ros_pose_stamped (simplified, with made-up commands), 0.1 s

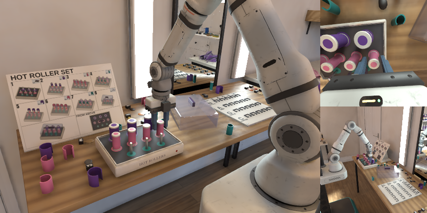R 524 66 90, 0 0 -100, -3 -100 0, 41. Base. Camera -124 524 533, 74 -52 -41, -56 -83 3
pose: {position: {x: 0.5240, y: 0.0660, z: 0.0897}, orientation: {x: 1.000, y: -0.015, z: -0.001, w: 0.001}}
gripper: {position: 0.0409}
base: {forward: 0.0000, left: 0.0000, turn_left: 0.000}

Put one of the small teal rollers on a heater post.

pose: {position: {x: 0.5241, y: 0.0660, z: 0.0954}, orientation: {x: 1.000, y: -0.015, z: -0.001, w: 0.001}}
